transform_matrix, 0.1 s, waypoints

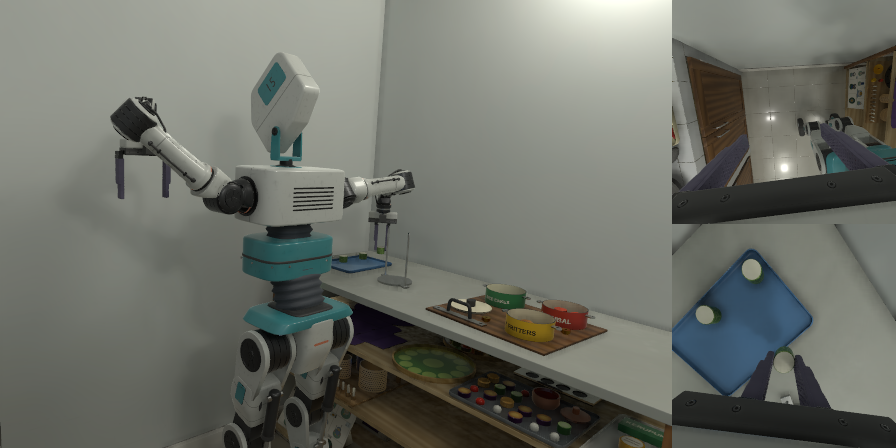R 237 -732 98, 0 0 -100, -80 -60 0, 36. L 330 342 361, 0 0 -100, 0 -100 0, 128. Base. Camera -1118 1007 527, 68 -72 -15, -72 -69 6
right matrix: 0.605 -0.796 -0.002 0.237 -0.796 -0.605 -0.003 -0.732 0.001 0.004 -1.000 0.098; gripper: 0.036
left matrix: 1.000 0.000 0.000 0.330 0.000 -1.000 0.000 0.342 0.000 0.000 -1.000 0.361; gripper: 0.128
base: 0.000 0.000 0.000

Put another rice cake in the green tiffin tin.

right matrix: 0.774 -0.633 0.000 0.203 -0.633 -0.774 -0.003 -0.746 0.002 0.003 -1.000 0.107; gripper: 0.035
left matrix: 1.000 0.000 0.000 0.331 0.000 -1.000 0.000 0.341 0.000 0.000 -1.000 0.362
